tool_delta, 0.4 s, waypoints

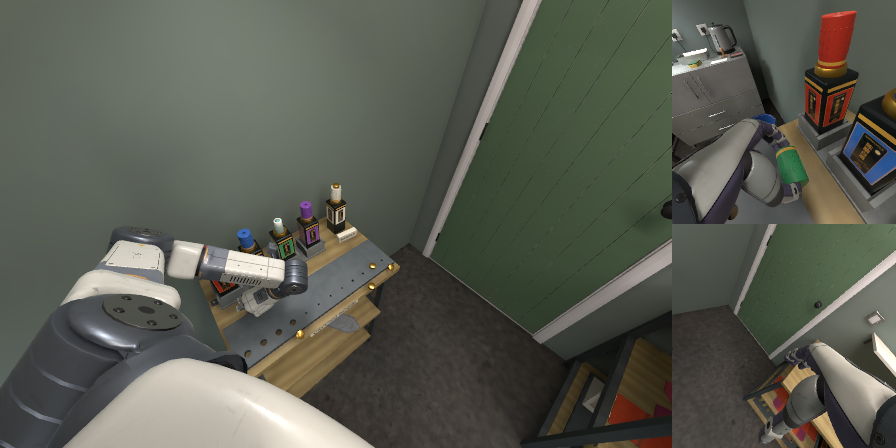R 586 373 -4, 0 100 0, 53 0 85, 96, tips 15 -12 123, 21 106 124, 4 106 125, -13 107 122, -28 104 102. L -250 690 380, -24 89 40, 85 0 52, 52, tips 15 -12 124, 23 -79 125, 7 -79 125, -10 -41 57, -22 -41 52. Base. Head 32 44. Camera 765, 0 69 72, 100 0 0

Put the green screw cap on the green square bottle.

R500500500 L461529480471500556485t501477496i499512498m500511497r500500500l500499499 B500500500
